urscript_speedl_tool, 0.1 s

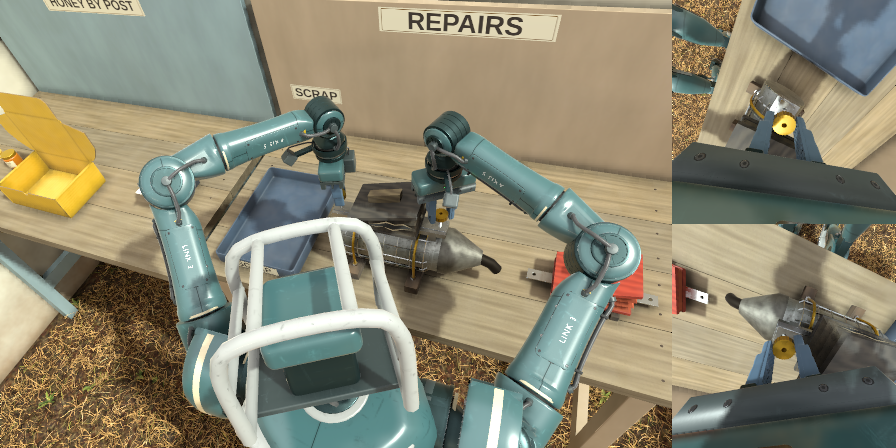R 116 729 622, -1 100 0, -98 -1 -21, 28. L -90 728 703, 1 100 0, 7 0 100, 28. Base. Camera 921, -10 76 65, 99 13 0

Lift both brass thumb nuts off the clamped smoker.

speedl(in_tool([0.002, -0.036, -0.047, 0.00, 0.00, 0.26]), a=5) # right
rq_move(208) # right
speedl(in_tool([-0.001, 0.045, -0.048, 0.01, 0.00, 0.38]), a=5) # left
rq_move(208) # left
set_base([0.000, 0.000, 0.00])
